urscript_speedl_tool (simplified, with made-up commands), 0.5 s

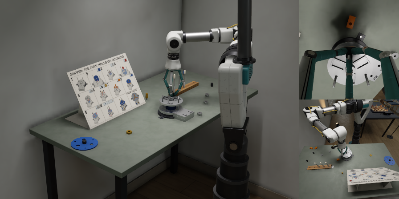R 127 955 2269, 0 100 0, 73 0 -69, 9, tips 0 -11 199, 9 6 199, -10 6 199. Base. Camera 1043, 0 40 92, 100 -1 0

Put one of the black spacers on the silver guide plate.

speedl(in_tool([0.000, -0.002, 0.001, 0.00, 0.00, 0.00]), a=5)
rq_move(234)
set_thumb([0.000, -0.020, 0.005])
set_index([0.029, 0.012, 0.009])
set_middle([-0.031, 0.018, 0.011])
set_base([0.000, 0.000, 0.000])
